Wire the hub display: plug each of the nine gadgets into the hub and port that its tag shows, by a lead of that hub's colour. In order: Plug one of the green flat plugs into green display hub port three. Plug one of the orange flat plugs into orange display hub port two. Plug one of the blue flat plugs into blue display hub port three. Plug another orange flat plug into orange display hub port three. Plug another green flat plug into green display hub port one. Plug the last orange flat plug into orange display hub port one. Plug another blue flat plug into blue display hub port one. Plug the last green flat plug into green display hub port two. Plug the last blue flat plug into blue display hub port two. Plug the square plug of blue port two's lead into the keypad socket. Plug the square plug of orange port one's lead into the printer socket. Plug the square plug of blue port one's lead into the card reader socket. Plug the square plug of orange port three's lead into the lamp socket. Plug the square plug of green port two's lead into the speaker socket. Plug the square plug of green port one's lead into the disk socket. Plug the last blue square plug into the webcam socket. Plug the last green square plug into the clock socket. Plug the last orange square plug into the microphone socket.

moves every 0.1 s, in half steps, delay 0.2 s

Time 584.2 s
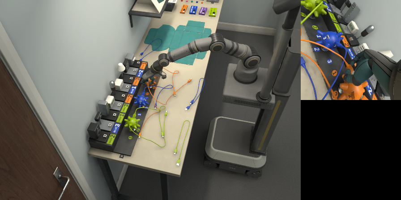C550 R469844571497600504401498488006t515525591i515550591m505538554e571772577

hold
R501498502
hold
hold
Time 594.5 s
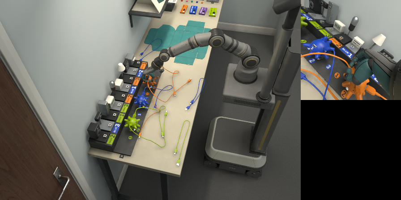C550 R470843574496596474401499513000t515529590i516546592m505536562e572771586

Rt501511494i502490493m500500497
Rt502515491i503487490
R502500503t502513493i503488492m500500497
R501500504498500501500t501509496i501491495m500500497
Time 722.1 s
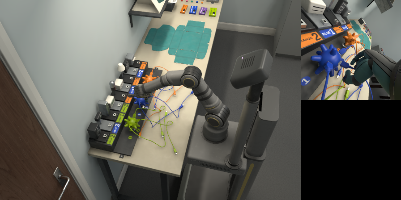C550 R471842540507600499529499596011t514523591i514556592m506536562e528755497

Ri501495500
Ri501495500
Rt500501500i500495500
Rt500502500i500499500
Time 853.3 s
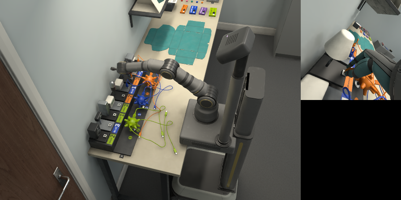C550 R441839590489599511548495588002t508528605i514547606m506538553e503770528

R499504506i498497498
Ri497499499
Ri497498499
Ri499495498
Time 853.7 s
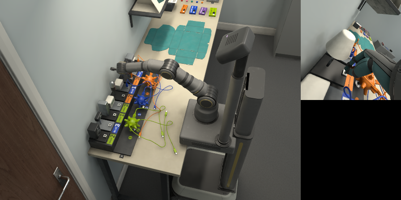C550 R441839590489599511548496588000t510535603i518536602m506538553e503770528

hold
R501500502
hold
hold
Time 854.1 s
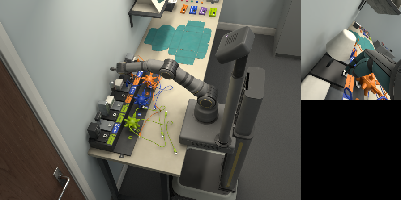C550 R441840590489599511548495588000t508536603i516537603m506538552e503770528

hold
R500500500
R500498500
R499492498
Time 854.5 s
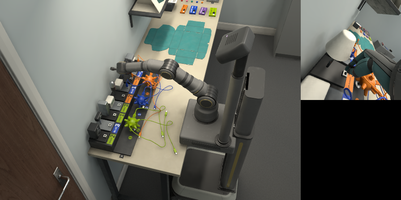C550 R441839590489599511548495588000t508537603i516537603m506538552e503770528

R498482497
R497468492t506509497i500494497
R499452491t506508497i500495497
R503438490t506500500i500503500m500499503
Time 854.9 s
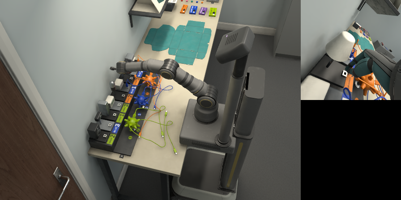C550 R441838590489599511548495588000t508538602i516537603m506538553e503770528

R510432493t505489502i498515503m500500505
R514434495t506483502i498521503m500498507
R514446495m500499507
R510466497
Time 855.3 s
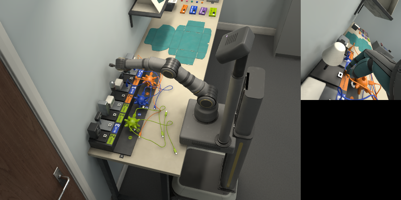C550 R441829589489599511548495588000t510532603i514545604m506537556e505767526

hold
hold
hold
hold
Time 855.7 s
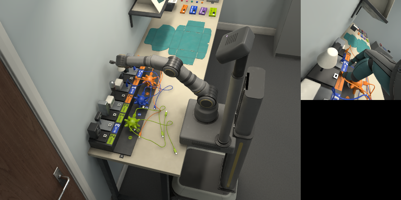C550 R443824588489599511548495588014t513521604i513558606m506536562e507764525

hold
B498501500
B490507500
B477515500
B465523500
B459527499
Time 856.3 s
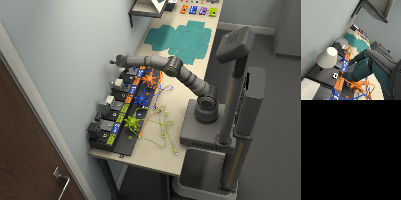C550 R443824587489599511548495588015t513520604i513558606m506536562e509764524

B462526499
R498500501 B472519500
B486509500
hold
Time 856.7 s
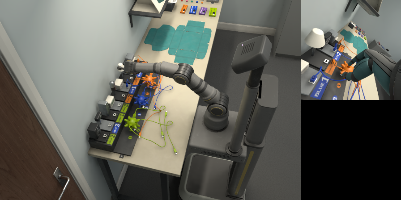C550 R456823572489599512548495587015t513520604i513558606m506536562e521764510

hold
hold
hold
hold
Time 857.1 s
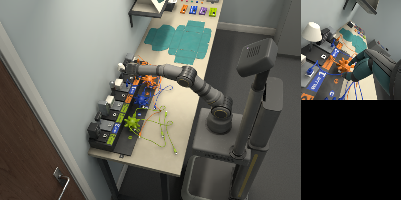C550 R459824570489599511548495587015t513520604i513558606m506536562e523764507

hold
R499490506493490497500t500501500i500498500
R495484511488480494500t500503500i500496499
R491482519477460489500t500507499i500492498m500500498
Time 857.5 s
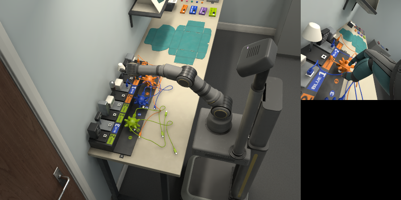C550 R459823570489599511548495588015t513520604i513558606m506536562e523764507

R486488522471444487500t500501500i500498500m499501500
R486494525466430487500t500504499i500496499m500500499
R486498525467424489500t500498501i500503501m500500501
R486498525470418492500m500500501
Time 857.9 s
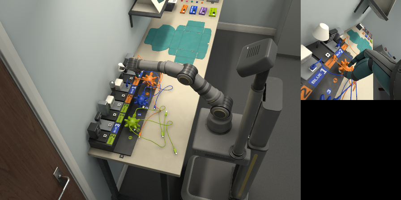C550 R457821571494600497529504596008t513524604i513553605m505536561e525764510

R486500525475416496500
R488500524482412499500
R488500521487410502500
R488502521495408506500
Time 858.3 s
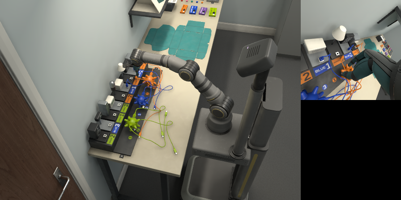C550 R455821575503598481486520597011t513522605i513555605m505536562e527765518

R489504518503408510500
R489508515515406514500
R491510514527406517500
R491516511540410518500
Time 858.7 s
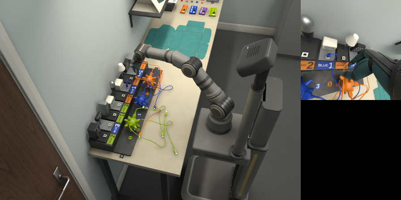C550 R454822578510598481441521578011t513522605i513556605m505536562e531765524

R493520510553414516500
R493526507565422512500
R494530505576432506500
R495534504578446498500
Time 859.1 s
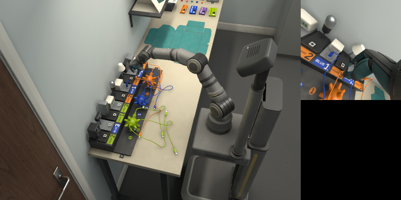C550 R452825581505600507410501543011t513522605i513556605m505536562e539762527

R494534502574458493500
R494528499562472490500
R496524501547482490500
R498522504530490493500
